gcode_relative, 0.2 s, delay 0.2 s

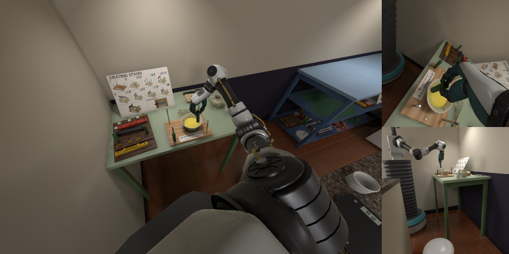R 467 -401 1057, 0 1 -100, 29 96 0, 11, tips 14 34 124, 24 61 125, 6 60 125, -10 43 56, -22 42 51. Base. Head -36 49. Camera 55 -52 1548, 53 -38 -75, -59 -81 0

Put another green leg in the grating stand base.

G91 G1 X-14.4 Y-19.3 Z9.5 A0.0 B0.0 C0.0 S0.0
